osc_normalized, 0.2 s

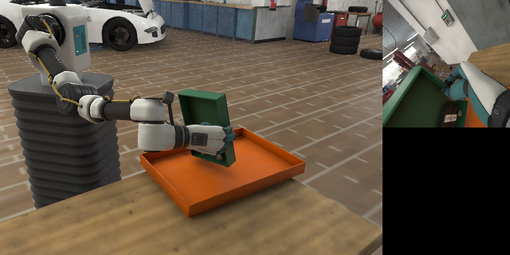R 711 -352 164, 37 91 -19, 93 -37 4, 0, tips 11 38 124, 17 51 124, 4 52 125, -13 52 122, -28 51 110. Camera 789 -1182 539, -19 89 -41, 98 22 2

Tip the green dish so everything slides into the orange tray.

[0.003, -0.012, -0.017, 0.078, -0.057, -0.056, 1.00, 0.010, -0.003, -0.005, 0.000, 0.000, 0.000, 0.000, 0.000, 0.000, 0.000, 0.000, 0.000, 0.000, 0.000, 0.000]
